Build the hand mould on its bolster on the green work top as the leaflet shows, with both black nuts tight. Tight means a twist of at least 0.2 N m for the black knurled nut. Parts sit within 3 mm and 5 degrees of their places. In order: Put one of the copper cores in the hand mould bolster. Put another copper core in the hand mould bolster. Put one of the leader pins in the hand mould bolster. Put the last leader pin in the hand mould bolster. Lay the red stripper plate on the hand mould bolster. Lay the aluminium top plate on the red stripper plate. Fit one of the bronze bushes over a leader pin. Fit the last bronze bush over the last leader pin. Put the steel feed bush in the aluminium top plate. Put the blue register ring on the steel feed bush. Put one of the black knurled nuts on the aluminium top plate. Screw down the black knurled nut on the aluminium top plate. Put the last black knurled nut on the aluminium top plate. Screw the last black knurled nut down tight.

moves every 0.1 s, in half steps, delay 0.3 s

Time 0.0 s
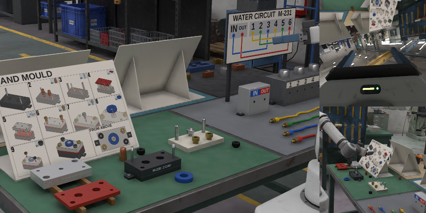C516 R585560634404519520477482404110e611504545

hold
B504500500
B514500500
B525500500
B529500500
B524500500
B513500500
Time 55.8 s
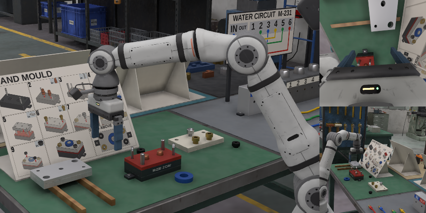C516 R458625583501600500439500579107e549557566

R414536470
R445538482
R475534492
R494516498
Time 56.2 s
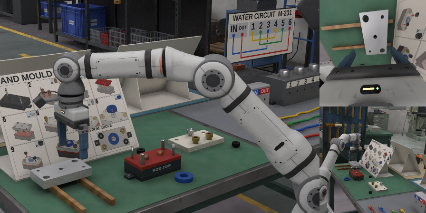C516 R439629577501600500439500579107e534569565

R498506500
hold
hold
R500512500
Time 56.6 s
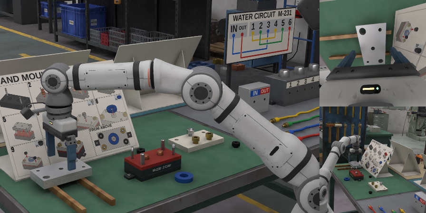C516 R434635575500600500439500579107e527577564

R498526500
R498534500
R500532500
R500524500
R500518500
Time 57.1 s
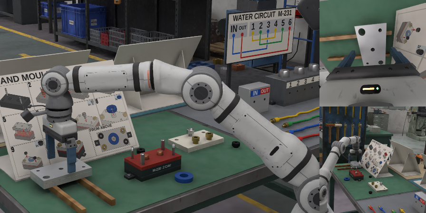C516 R433639575500600500439500579107e526577564

R500510500
hold
hold
R500500500500500500460
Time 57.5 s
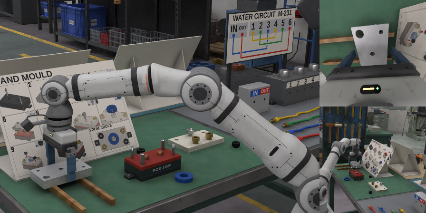C516 R433643575500600500439500579107e526577564

R500500500500500500460
R500500500500500500460
R500498500500500500460
R500498500500500500460
R502500500500500500460
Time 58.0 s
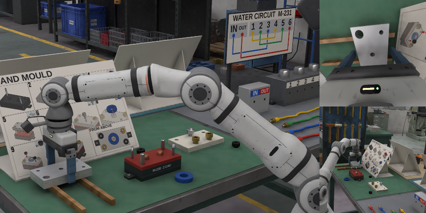C516 R433644575500600500439500579100e526578564

R502500500500500500490
R500500500500500500490
R500500500500500500490
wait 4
R504480502
R510460503
R535434510
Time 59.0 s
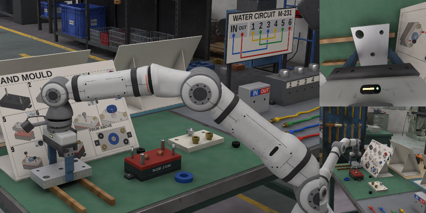C516 R433644575500600500439500579084e526578564

R561420518
R584428524
R594446527
R600462529
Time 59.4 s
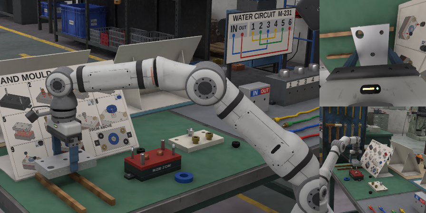C516 R438635577500600500439500579084e529574565

R604466531
R606472530
R606476530
R606484530
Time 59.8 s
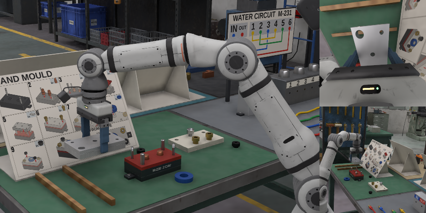C516 R462624584500600500439500579084e553555566

R600492529
R576510523
R547522515
R521516507
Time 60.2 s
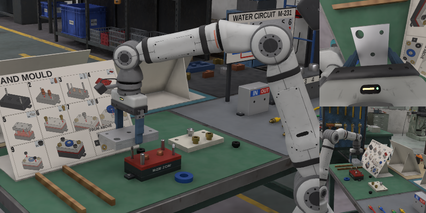C516 R482622590500600500439500579084e568547565

hold
hold
hold
R513496507
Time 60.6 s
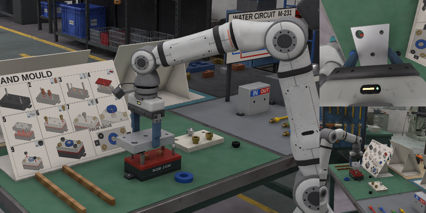C516 R491625593500600500439500579084e577545564

R523498516
R525498518
R519500515
R511502509
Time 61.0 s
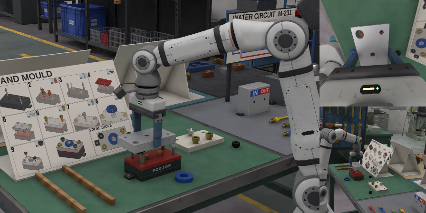C516 R492625594500600500439500579084e578544564

R506506506
R504512502
R502516500
R500518500
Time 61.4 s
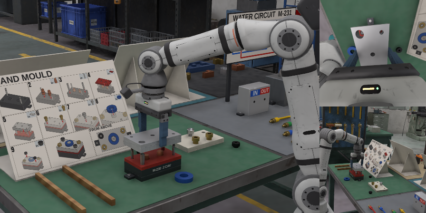C516 R496627597500600500439500579084e580544564

R500520500
R500522500
R500520500
R500520500
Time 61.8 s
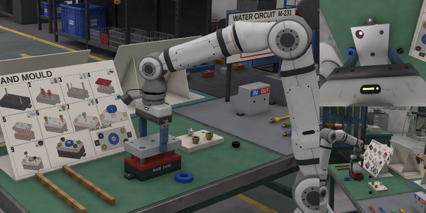C516 R496632597500600500439500579084e579544565

R500516500
R500508500
hold
hold
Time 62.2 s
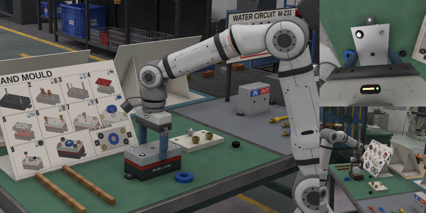C516 R496637597500600500439500579084e578545565

R500506500500500500514
hold
hold
hold
hold
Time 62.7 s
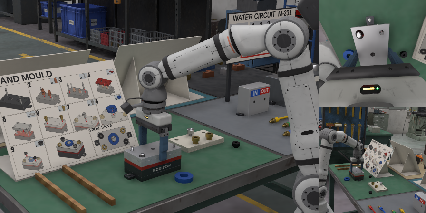C516 R496637597500600500439500579092e577545565

hold
R500480500
R502462502500502500500
R506454506498514504500
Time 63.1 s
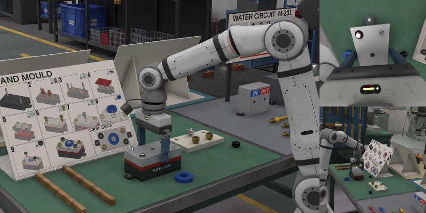C516 R496638597500600500439500579098e577545565

R511458511495528508500
R520464521493534511500
R526474528495536512460
R529484534495536512460
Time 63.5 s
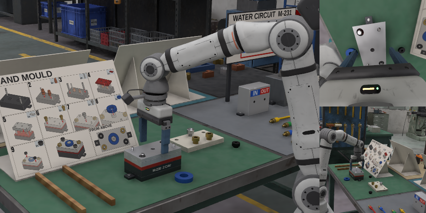C516 R497629598497600498447500585098e582544564

R531490536495536510460
R531494538497536512460
R533498538499534512467
R533500538499534512500
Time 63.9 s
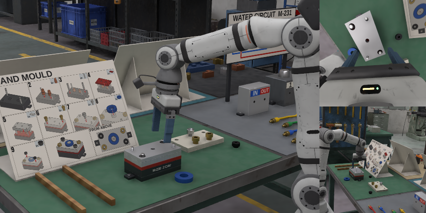C516 R503625605487599496473500596080e589542563

R531502540499536512500
R531502540501536512500
R533502540503536512500
R533504540503536512500
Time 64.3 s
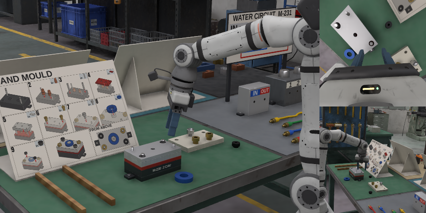C516 R510625614477597499499500600047e596541561

R533504542503536512500
R531506542503534512500
R531506542505534512500
R533508540507536512500
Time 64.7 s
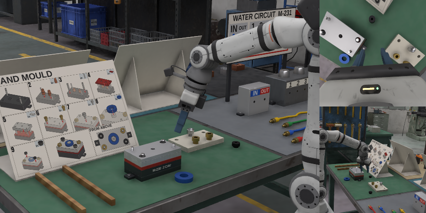C516 R517626623469595508526500596047e601541557

R535510540507536512500
R533514542507536510500
R531518540509536509500
R529526534509536509500
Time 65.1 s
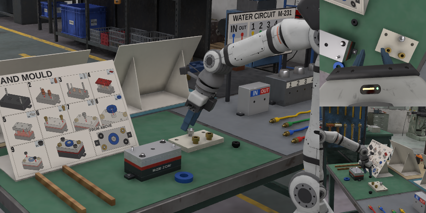C516 R523627631464591519548500588047e603541555

R526530528509532507500
R516528521506524506500
R507520510504516504500
R502510502
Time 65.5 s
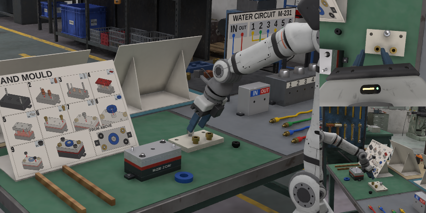C516 R530632639465587534570500572047e605541554

R500502500502502500500
hold
hold
R495512508
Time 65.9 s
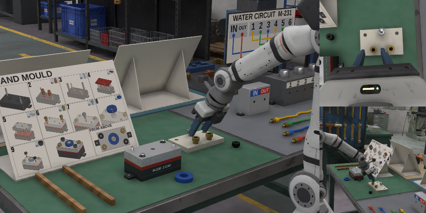C516 R531635641467585540576500565047e604541554

R489524517
R491526515
R498520504
R502512500
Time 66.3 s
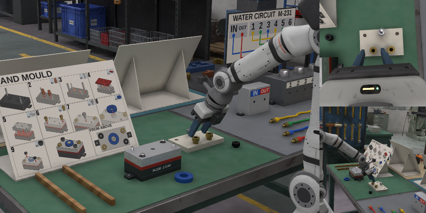C516 R530637642467585540576500565047e603541555

hold
R500500500
R500498500500500500460
R500500500500500500460
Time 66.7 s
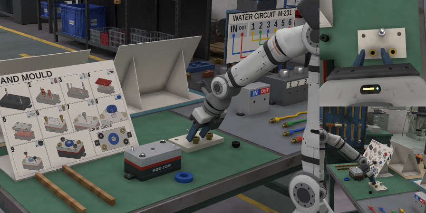C516 R530641643467585540576500565047e600541559

R500500500500500500460
R500500500500500500460
R500498500500500500467
hold
hold
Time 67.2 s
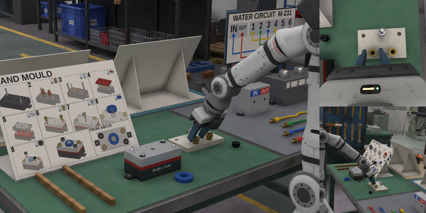C516 R530641643467585540576500565033e600541559

R500500500
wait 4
R500486500
R498470498
R493450490500494500500
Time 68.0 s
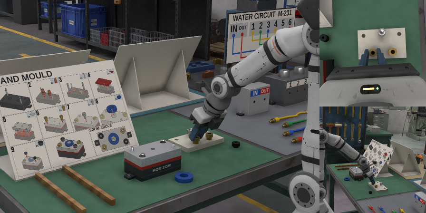C516 R530641643467585540576500565024e600541559

R485436481500488500500
R469434464500484500500
R454440447500482500500
R445452436500480500500
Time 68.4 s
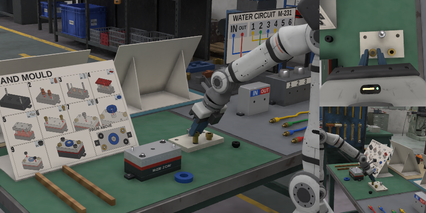C516 R529633642466585539574500567024e604541554

R441462430498478502500
R437472428498478502500
R437478428500480500500
R441492430500482500500
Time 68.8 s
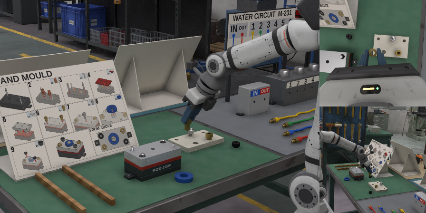C516 R519621630461585534565499576024e608541551

R447506438498482500500
R465518460498486500500
R483524483500492502500
R496518496
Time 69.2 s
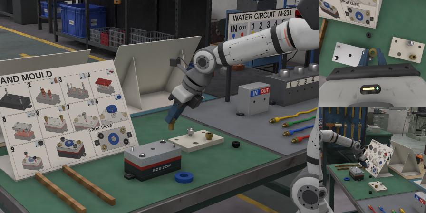C516 R507618616457585529554499584024e609541552

hold
hold
hold
R500502500
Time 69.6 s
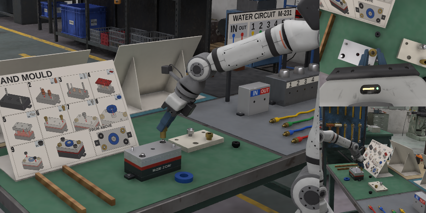C516 R502622611454585526548500587024e607541553

R500506498
R500514498
R500522500
R500526502
R500526500
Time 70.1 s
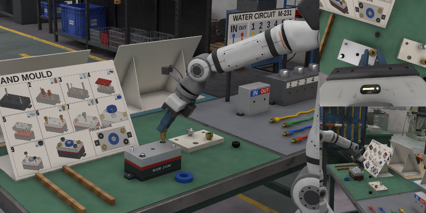C516 R502623611454585526549500587024e606541554

R500526500
R500524500
R500514500
hold
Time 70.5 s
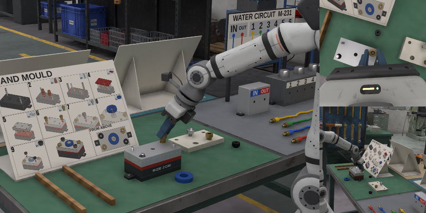C516 R502628611454585526549500587024e605541554

hold
R500502500498500498510
R500502500498500498509
R500502500500500500500
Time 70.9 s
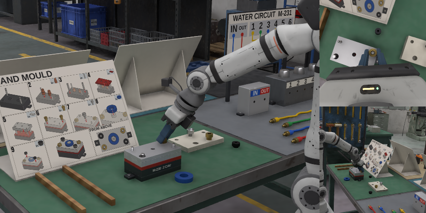C516 R502631611454585526549500587024e604541555

hold
hold
hold
R502484502
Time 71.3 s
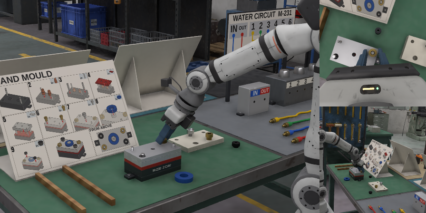C516 R502631611455586525549500587033e603541555

R509468507500504500500
R532468532500512500500
R556476556500520500514
R571488569500524500500
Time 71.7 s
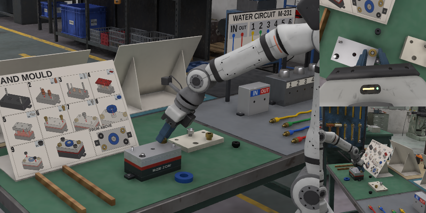C516 R503628611455585526550500587033e605541554

R577498571500524500500
R578504575500526500500
R578506575500526498500
R577512573500526498500
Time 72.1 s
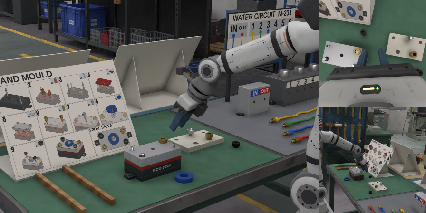C516 R515624623459585532561500579037e608541551

R575518571502526498500
R571530567502524498500
R560538558502522500500
R539540537500518500500
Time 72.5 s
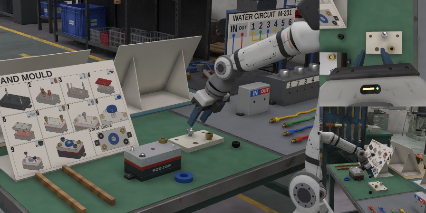C516 R534627641466586539576500565047e607541550

R519534517500512498500
R506520506
hold
R500500500
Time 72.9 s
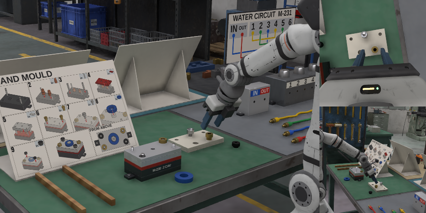C516 R542634649471586543584501555047e604541553

hold
R500502502
R497512510
R493522517
R495524514
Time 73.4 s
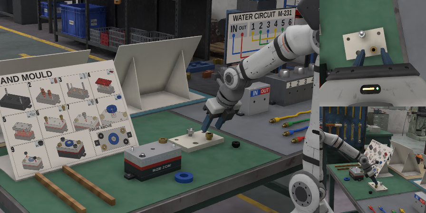C516 R543635650472586544584500554047e603541555

R498522504
R500512500
R500504500
hold
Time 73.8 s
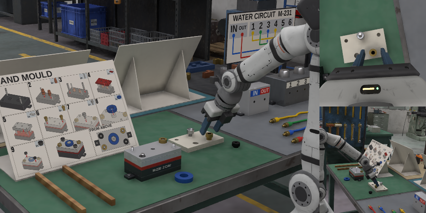C516 R542640652472586544584500554047e601541559

R500500500500500500460
R500500500500500500460
R500500500500500500460
R500500500500500500460
hold
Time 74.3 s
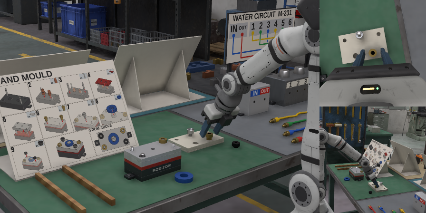C516 R542641652472586544584500554047e600541560

hold
hold
hold
hold
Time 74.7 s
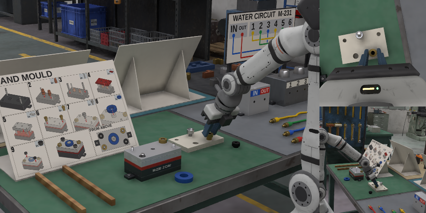C516 R542641652472586544584500554024e600541560

hold
R500484500
R498466496500498502500
R489444485500490502500
R476430470500482500500
R458434447500478500500
R443448430500476500500
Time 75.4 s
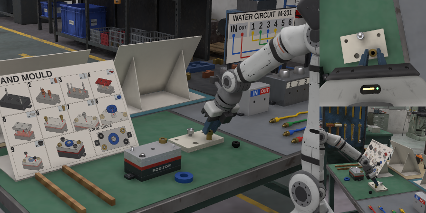C516 R541636652471585543583500555024e603541556

R436464420500476500500
R434474417500474500500
R432480415498474500500
R430482415498474502500
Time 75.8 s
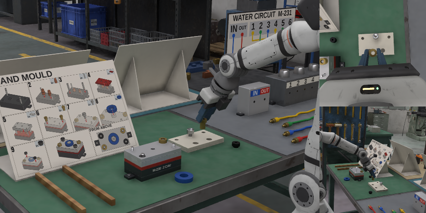C516 R533624642466585539575500566024e607541550

R430486415500474502500
R432486415500474500500
R432484413498474500500
R432486413498474500500
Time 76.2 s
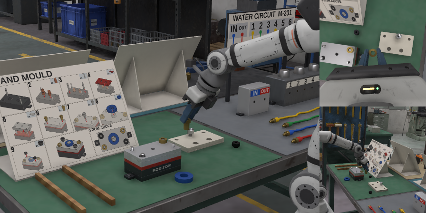C516 R518619623459585532561500579024e612541548

R432490413498474500500
R430494415498474502500
R434506419498476502500
R441518426500478500500
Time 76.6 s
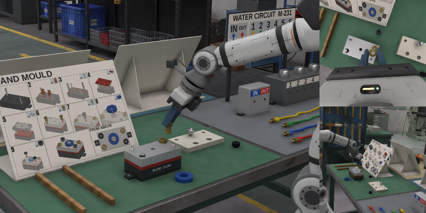C516 R504616604454586524545499589024e612541551

R460528451500482500500
R480530475498488502500
R493518492
hold
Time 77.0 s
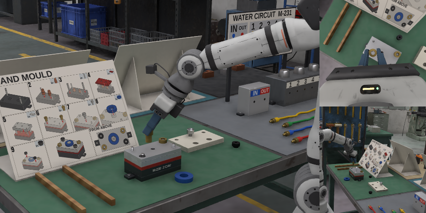C516 R489618585451586515527499596024e605541555

hold
R500506500
R498512500
R498518500
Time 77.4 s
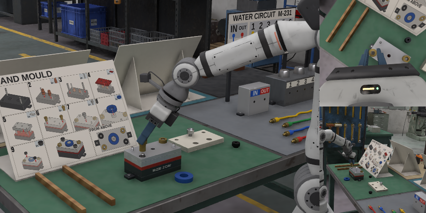C516 R488621583449585512524500597024e604541555

R500520500
R502524500
R502528500
R500528502
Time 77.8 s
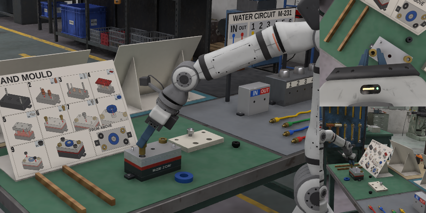C516 R487624584449585512524500597024e603541555

R500524502
R500512500
hold
R500502500
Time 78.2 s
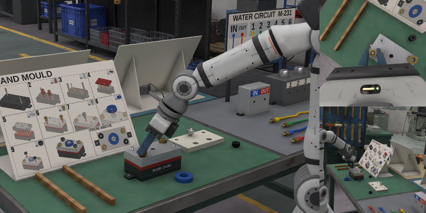C516 R488630584449585512524500597024e600541556

hold
R500502500500500498510
hold
hold
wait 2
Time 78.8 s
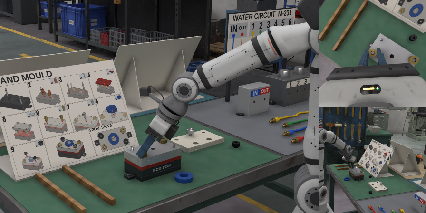C516 R488631584449585512524500597024e600541556

hold
R502482504500502500500
R507466512500506500500
R525466542500512502500
R541478573500520502512
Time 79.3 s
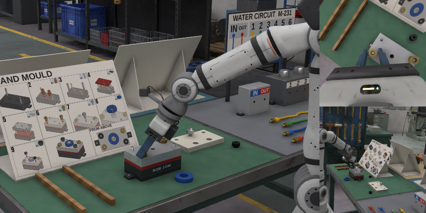C516 R488631584450586512524500597034e600541556

R551486591500524500500
R553494594502526500500
R555500598502526500500
R555502598502526500500
